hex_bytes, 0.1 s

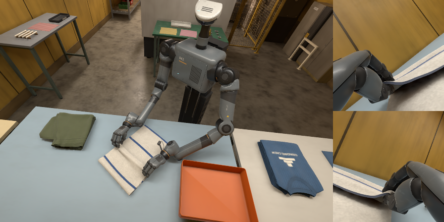R -244 924 507, -14 66 -74, -46 -70 -54, 0, tips 16 42 121, 24 58 124, 6 58 124, -13 56 121. L -53 922 338, -52 71 -47, 46 70 54, 0, tips 15 -40 122, 24 -53 125, 6 -56 125, -13 -53 120. Base. Camera 959, 6 74 67, 100 -8 0

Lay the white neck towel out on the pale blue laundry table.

800800800800800800C798027E780080281080380080D8047FE824806800800800800800800C598038208068037D27FF8007EF8017FE7E77FD800800800
